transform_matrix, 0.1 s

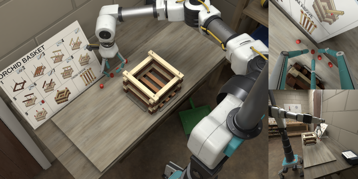R 609 -77 60, 0 0 -100, 26 -97 0, 40, tips 0 -26 200, 23 13 200, -23 14 200. Base. Camera -75 430 1264, 38 -36 -85, -70 -71 -1
matrix: 0.966 0.258 -0.003 0.609 0.258 -0.966 0.002 -0.077 -0.002 -0.003 -1.000 0.060; gripper: 0.040; thumb: 0.000 -0.026 0.200; index: 0.023 0.013 0.200; middle: -0.023 0.014 0.200
base: 0.000 0.000 0.000

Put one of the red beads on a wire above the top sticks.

matrix: 0.966 0.258 -0.003 0.608 0.258 -0.966 0.002 -0.076 -0.003 -0.002 -1.000 0.043; gripper: 0.031; thumb: 0.000 -0.022 0.199; index: 0.020 0.011 0.200; middle: -0.019 0.011 0.200
